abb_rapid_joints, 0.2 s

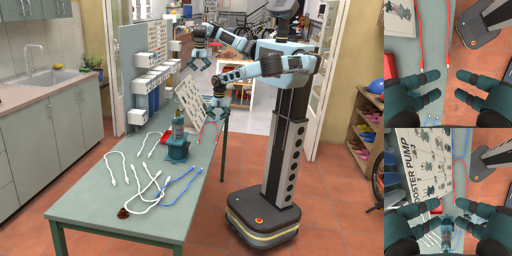R joints 123 48 -109 104 112 -94 -87, 449 -206 359, -3 -4 -100, -76 65 0, 22, tips 19 -19 109, 19 19 109, -19 19 109, -19 -19 109. L joints 96 12 -115 92 97 -65 42, 429 -5 136, -3 -3 -100, -83 56 1, 22, tips 19 19 109, 19 -19 109, -19 -19 109, -19 19 109. Torso joints 794. Base. Camera 1235 1246 722, -42 -81 -40, -89 45 3
T_ROB_R: MoveAbsJ [122.8,47.8,-108.9,103.9,112.0,-93.9,-87.1], vmax, fine, tool0;
T_ROB_R: g_MoveTo 21.8;
T_ROB_R: Set_thumb [18.6,-19.1,109.2];
T_ROB_R: Set_index [18.6,18.9,109.1];
T_ROB_R: Set_middle [-18.6,19.5,109.3];
T_ROB_R: Set_ring [-18.6,-19.4,109.3];
T_ROB_L: MoveAbsJ [95.6,12.4,-114.9,91.8,97.4,-64.7,42.4], vmax, fine, tool0;
T_ROB_L: g_MoveTo 22.4;
T_ROB_L: Set_thumb [18.5,19.5,109.3];
T_ROB_L: Set_index [18.6,-19.1,109.0];
T_ROB_L: Set_middle [-18.6,-19.0,108.9];
T_ROB_L: Set_ring [-18.6,18.8,109.2];
Set_torso [793.8];
Set_base [0.0,0.0,0.0];

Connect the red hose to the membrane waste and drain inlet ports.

T_ROB_R: MoveAbsJ [122.8,47.8,-108.8,103.9,112.1,-93.9,-87.1], vmax, fine, tool0;
T_ROB_R: Set_thumb [18.6,-18.8,109.1];
T_ROB_R: Set_index [18.6,18.9,109.5];
T_ROB_R: Set_middle [-18.6,20.1,109.5];
T_ROB_R: Set_ring [-18.6,-19.4,109.4];
T_ROB_L: MoveAbsJ [92.1,11.4,-117.3,89.6,94.3,-61.0,45.1], vmax, fine, tool0;
T_ROB_L: Set_thumb [18.5,19.5,109.4];
T_ROB_L: Set_index [18.6,-19.6,109.4];
T_ROB_L: Set_middle [-18.6,-19.5,109.4];
T_ROB_L: Set_ring [-18.6,18.8,109.4];
